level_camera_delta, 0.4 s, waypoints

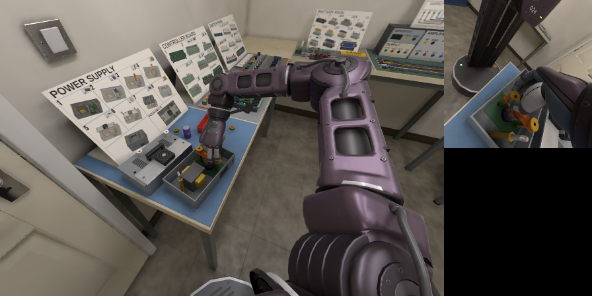R -16 394 350, 0 100 0, -33 0 -94, 16, tips 13 25 104, 21 53 105, 5 53 105, -9 35 47, -18 35 43. Base. Head -31 46. Camera 482, 0 72 70, 100 0 0

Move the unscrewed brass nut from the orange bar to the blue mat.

R502489503500502500485t501516495i499492498m500492497r500500500l500500500 B500500500
